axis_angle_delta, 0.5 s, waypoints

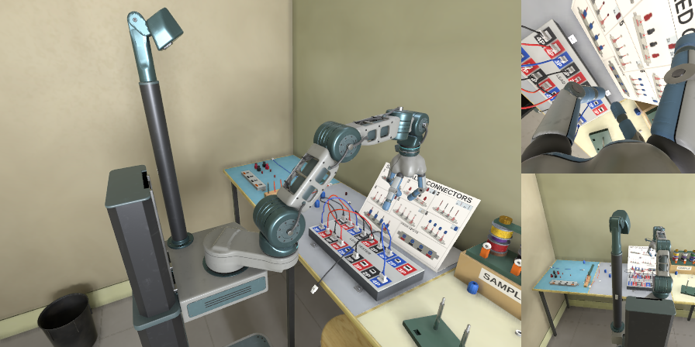R 688 -89 243, 13 3 -99, 26 -96 1, 21, tips 0 -20 157, 124 0 138, 0 20 158, -124 0 138. Base. Camera -102 -696 731, 35 85 -40, 91 -40 -5

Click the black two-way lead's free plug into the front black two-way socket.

position: -8.9 -0.4 1.0; rotation: -0.08 0.13 0.99 47.7; gripper: 1.9; thumb: 0.0 0.1 0.0; index: 0.1 0.0 0.0; middle: 0.0 0.0 0.0; ring: 0.0 0.0 0.0
base: 0.0 0.0 0.0
